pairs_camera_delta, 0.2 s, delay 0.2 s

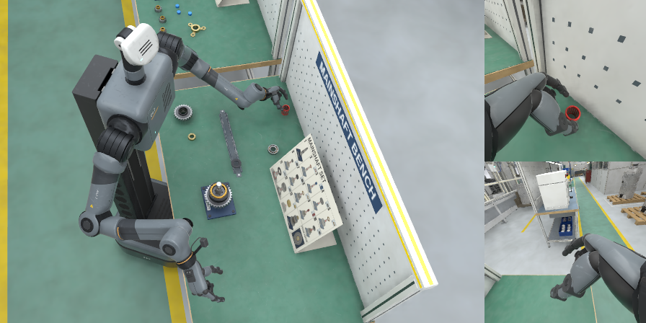R -76 402 1510, 62 33 71, -1 91 -41, 48, tips 17 2 124, 28 90 125, 6 44 75, -13 40 66. L 199 -288 2292, 56 59 59, -25 79 -55, 36, tips 17 -10 124, 27 -82 125, 6 -44 75, -13 -40 67. Base. Camera 1922, 6 -48 -87

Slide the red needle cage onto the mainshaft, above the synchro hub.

R: position x=+1 y=+0 z=+0 grip=+1 thumb thumb_x=+0 thumb_y=+0 thumb_z=+0 index index_x=+0 index_y=+0 index_z=+0 middle middle_x=+0 middle_y=+0 middle_z=+0 ring ring_x=+0 ring_y=+0 ring_z=+0 | L: position x=+10 y=+22 z=+28 rotation rx=+0.1 ry=+0.0 rz=+0.0 thumb thumb_x=+0 thumb_y=+0 thumb_z=+0 index index_x=+0 index_y=+0 index_z=-1 middle middle_x=+0 middle_y=+0 middle_z=+0 ring ring_x=+0 ring_y=+0 ring_z=+0 | base forward=+0 left=+0 turn_left=+0.0
